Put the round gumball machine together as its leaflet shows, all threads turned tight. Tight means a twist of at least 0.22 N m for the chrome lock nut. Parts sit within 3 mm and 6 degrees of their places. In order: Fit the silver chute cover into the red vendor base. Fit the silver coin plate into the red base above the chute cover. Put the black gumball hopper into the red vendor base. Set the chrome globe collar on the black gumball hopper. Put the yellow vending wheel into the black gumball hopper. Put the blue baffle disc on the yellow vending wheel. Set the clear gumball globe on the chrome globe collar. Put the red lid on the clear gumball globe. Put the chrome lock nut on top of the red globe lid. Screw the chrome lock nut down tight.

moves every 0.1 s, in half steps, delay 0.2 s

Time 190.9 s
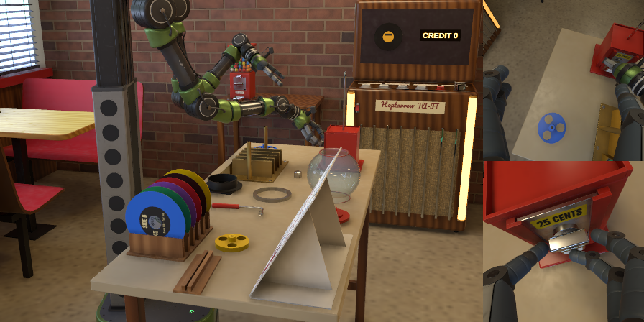C517 R577652820567571478457513411044t500470644i512543647m488519644e461604769 L539599874574567495493500400126t500575645i512427646m488427647e438613861

Rt500489500i500494500m500507501
Rt500502500i500493500
R494494498t500507500
R484486501
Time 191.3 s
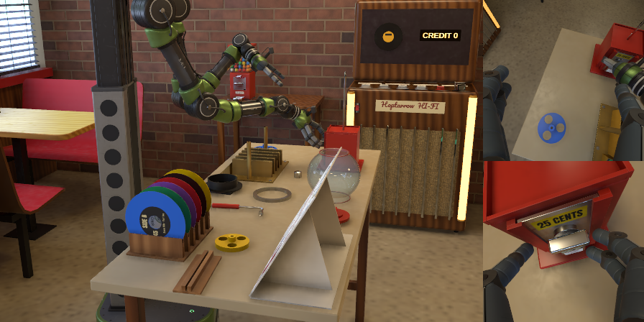C517 R578652820567571478457513411069t500453645i512542647m488536647e461604769 L539599874574567495493500400126t500575645i512427646m488427647e438613861

R476476506m500501500
R465464511t500502500
R455452513
R451450514
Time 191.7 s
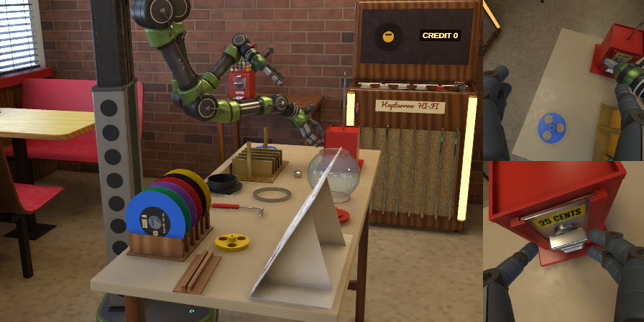C517 R576650820567571478457513411061t500460645i512539647m488537647e460605768 L539599874574567495493500400126t500575645i512427646m488427647e438613861

R455452511
R466468507
hold
R492492501
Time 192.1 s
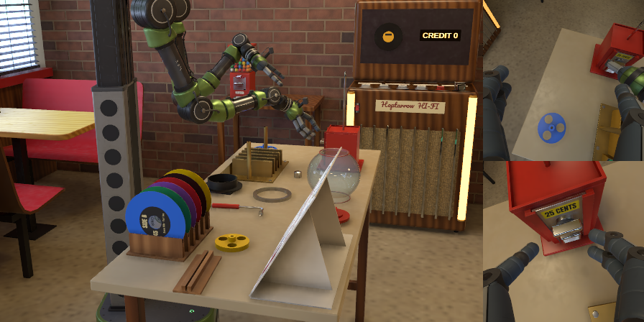C517 R569643822567571478457513411061t500461645i512539647m488538647e455607767 L539599874574567495493500400126t500575645i512427646m488427647e438613861

hold
hold
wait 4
R498498496
hold
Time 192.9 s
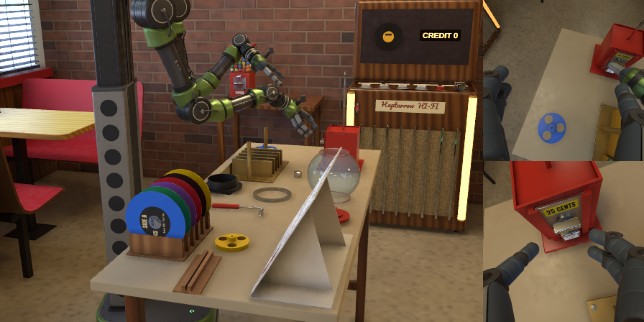C517 R568641823567571478457513411061t500461645i512539647m488538647e454607767 L539599874574567495493500400126t500575645i512427646m488427647e438613861

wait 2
R490490479500496500500t500496500i500504500m500505500 L489504481500502502500
R483482457500494500500t500488500i500512500m500513500 L477512460500506504500
R475470432498490498500t500480500i500520500m500521500 L461522431501510508500
R467462412496488498500t500476500i500522500m500522500 L449530408499514512500
R464456400496486498500t500476500i500521500m500521500 L442536392499516512500
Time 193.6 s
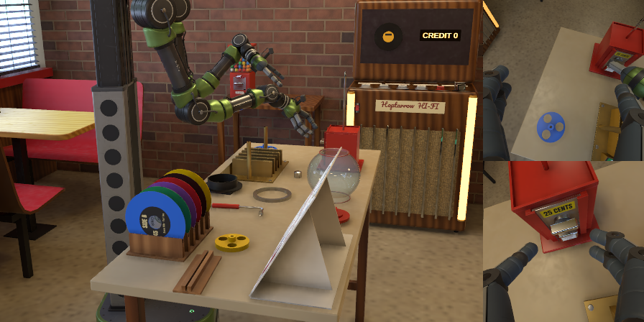C517 R567641821567571479458513410068t500457646i512542647m488542647e452608765 L538600872574567494492500400126t500575645i512427646m488427647e437614860

R462454397496486498500 L437540386497518512500
R462454395496486498500t500490499i500512499m500511499 L435542385497520512500
R462454395496486498500 L435542385495524512500
R462454395496486498500 L433542385495526510500
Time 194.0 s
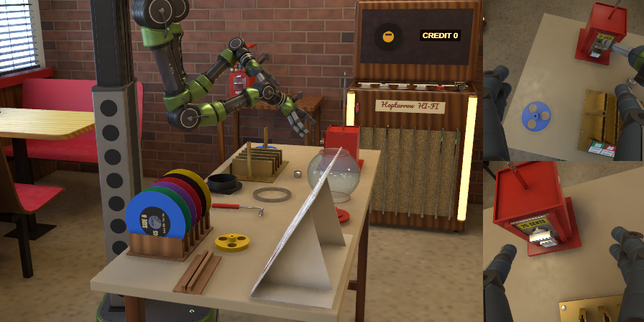C517 R562635807569570482465512407122t500429646i512568647m488568647e444612756 L530605857569572488484499401126t500575645i512427646m488427647e428614856

R462454395494486498500 L433544385493528509500
R462454395494486498500 L431544385490530507500
R462454395494486498500 L429544385490532505500
R462454395496486498500 L425544385488534505500
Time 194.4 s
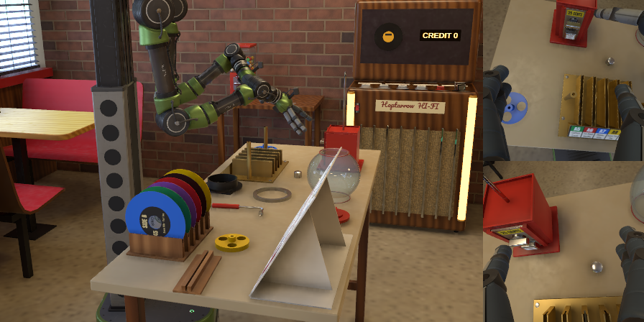C517 R557628790571569486472510405126t500425645i512575646m488574646e436613749 L521612839562575478472495404126t500575645i512427646m488427647e417613854

R462454397496486498500 L423546385488536503500
R464454396496486498500 L419546386486538501500
R462454397494486498500 L419546388486538499500
R464454394494488498500 L416544390486540499500
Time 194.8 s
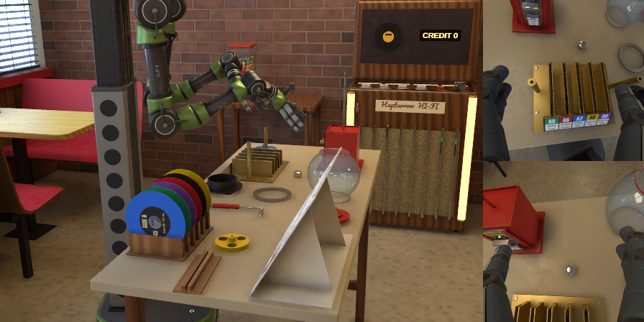C517 R552621774572568490480508402126t500425645i512575646m488574646e429614746 L510619820555575464456489411126t500575645i512427646m488427647e407612856

R462454395494488500500 L416544394488540497500
R462454395494488500500 L414544396488540497500
R462454395494486500500 L416544400490540495500
R462454397496486498500 L417546404489540493500
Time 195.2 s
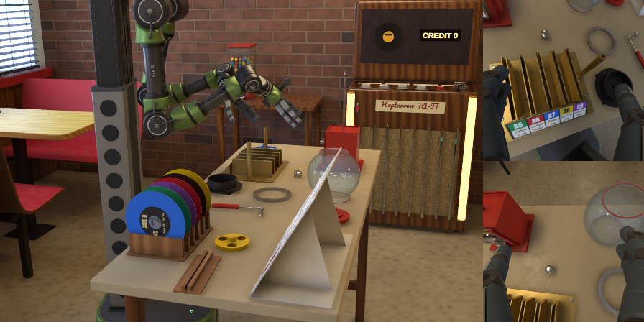C517 R547614758573568494487505401126t500425645i512575646m488574646e426614745 L498626802547572448439484422126t500575645i512427646m488427647e401610862

R462454397496486498500 L421546408491540491500
R462456397496486498500 L425550413491540491500
R464456396494486498500 L432554417495538488500
R467462408494488500500 L442560422497536488500
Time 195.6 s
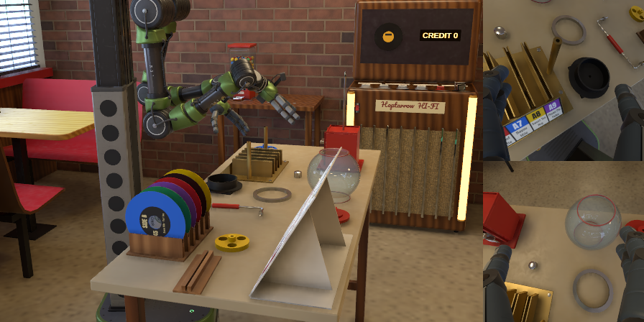C517 R542607741574567498495503400126t500425645i512575646m488574646e428614745 L485633786537567436423483438126t500575645i512427646m488427647e400609869

R472468426496490500500 L452566425501536486500
R480478453 L469574432505534484500
R490488475 L482578441509530483500
L494574452509526483500
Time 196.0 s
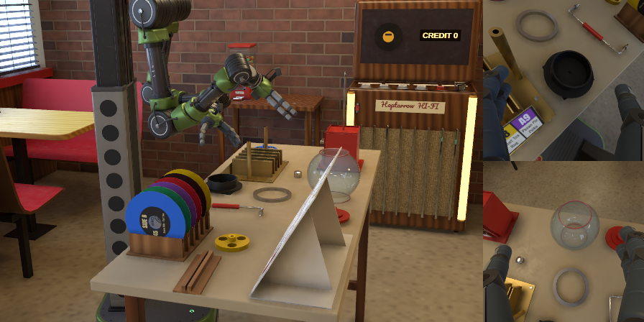C517 R537601727574567502502501400126t500425645i512575646m488574646e434614741 L476642773528564428412487454126t500575645i512427646m488427647e406610872

L503564464509520487500
L504544478507512491500
L503524488
hold
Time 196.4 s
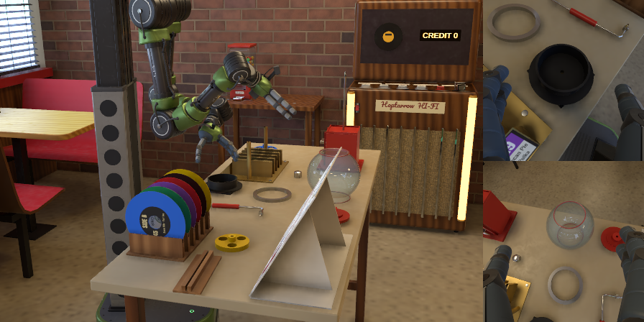C517 R536600723574567503503501400126t500425645i512575646m488574646e435613740 L475654765523565427405497468126t500575645i512427646m488427647e415612868

hold
hold
hold
hold
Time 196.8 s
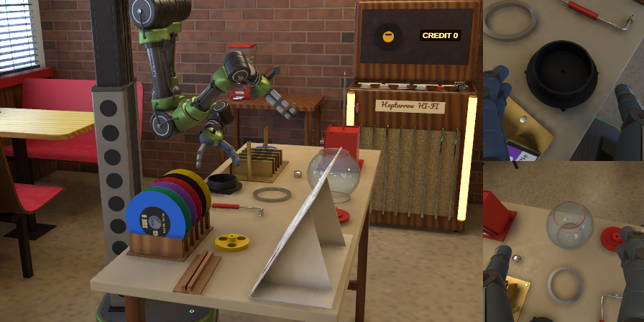C517 R536600723574567503503500400126t500425645i512575646m488574646e435613740 L475657763522566428405500470126t500575645i512427646m488427647e417613867

hold
R498498504
hold
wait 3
L501510490
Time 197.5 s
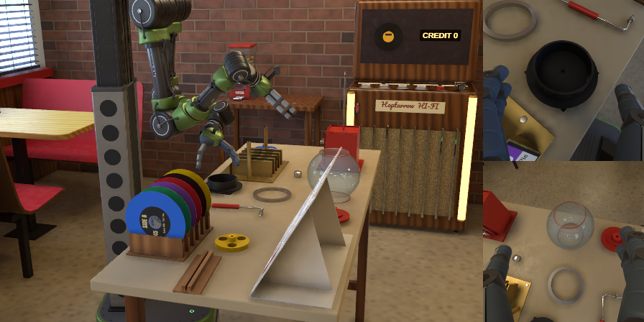C517 R536600724574567503503500400126t500425645i512575646m488574646e435613740 L475657763522566428405500470126t500575645i512427646m488427647e417613867

L504522480
L507534465
L511540459
L511542457
L511540457
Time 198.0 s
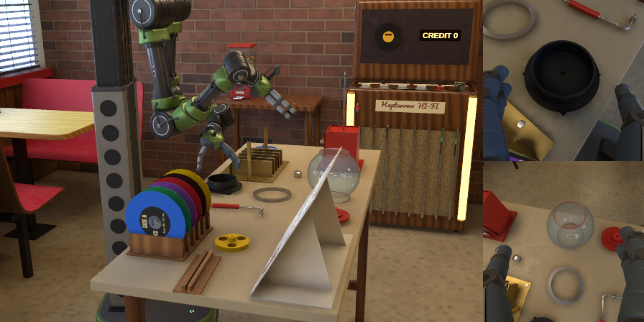C517 R536600724574567503503500400126t500425645i512575646m488574646e435613740 L476660761522566428405500470126t500575645i512427646m488427647e419613865

L509536461
L508530467
L504520478
hold
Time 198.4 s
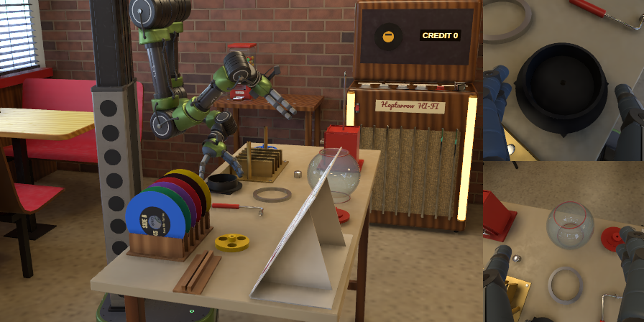C517 R536600724574567503503500400126t500425645i512575646m488574646e435613740 L478666754522566428405500470126t500575645i512427646m488427647e424614861

hold
hold
hold
Lt500495500i500505500m500504500
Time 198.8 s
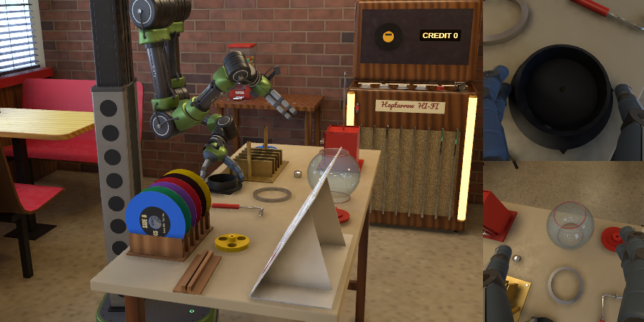C517 R536600724574567503503500400126t500425645i512575646m488574646e435613740 L479669751522566428405500470126t500575645i512427646m488427647e426614858

Lt500487500i500513500m500512500
Li500513500m500512500
Lt500488500i500512500m500511500
Lt500496500i500500501m500499500
Lt500489503i500506502m500509503
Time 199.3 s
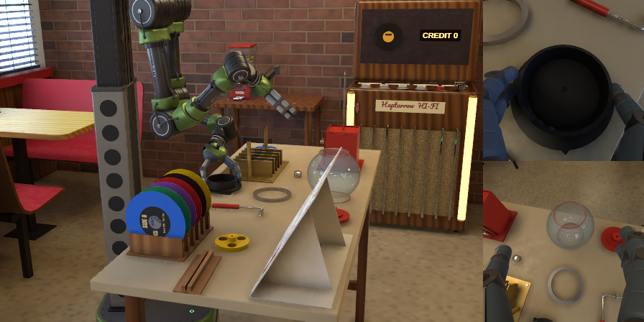C517 R536600724574567503503500400126t500425645i512575646m488574646e435613740 L479669751522566428405500470109t500564645i512440647m488435646e426614858

Lt500478503i500515502m500520504
Lt500470501i500524501m500529503
Li500522501m500530503
Lt500470500i500523500m500532502
hold
